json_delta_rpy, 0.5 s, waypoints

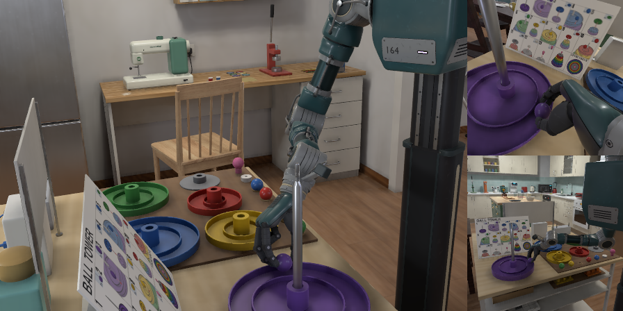R 503 -15 55, 15 36 -92, 93 -36 1, 30, tips 15 23 124, 24 67 125, 6 69 125, -10 43 56, -22 42 51. Base. Camera 1191 637 616, -62 -71 -33, -74 67 -5

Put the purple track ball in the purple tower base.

{"arm": {"position": {"x": 0.1, "y": 0.4, "z": -14.1}, "rotation": {"roll": 0.0, "pitch": -0.1, "yaw": -0.1}, "grip": 0.16, "thumb": {"thumb_x": 0.3, "thumb_y": 12.8, "thumb_z": -3.0}, "index": {"index_x": -0.9, "index_y": -7.8, "index_z": -2.0}, "middle": {"middle_x": 0.0, "middle_y": -5.1, "middle_z": -1.2}, "ring": {"ring_x": -0.1, "ring_y": 0.3, "ring_z": -0.1}, "little": {"little_x": 0.7, "little_y": -0.8, "little_z": 0.7}}, "base": {"forward": 0.1, "left": 0.1, "turn_left": 0.0}}
